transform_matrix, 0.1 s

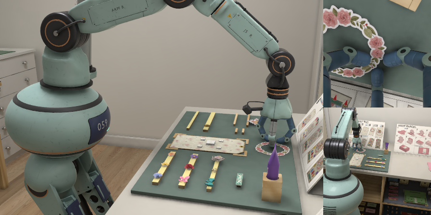R 624 62 10, 1 0 -100, 15 99 0, 18, tips 0 -19 132, 15 9 133, -13 8 133. Base. Camera 588 -985 446, -28 91 -30, 96 28 -2
matrix: -0.988 0.152 0.006 0.624 0.152 0.988 -0.002 0.062 -0.006 -0.001 -1.000 0.010; gripper: 0.018; thumb: 0.000 -0.019 0.132; index: 0.015 0.009 0.133; middle: -0.013 0.008 0.133
base: 0.000 0.000 0.000

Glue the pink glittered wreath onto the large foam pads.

matrix: -0.988 0.152 0.006 0.624 0.152 0.988 -0.002 0.062 -0.006 -0.001 -1.000 0.011; gripper: 0.003; thumb: 0.000 -0.015 0.131; index: 0.010 0.006 0.130; middle: -0.011 0.005 0.130
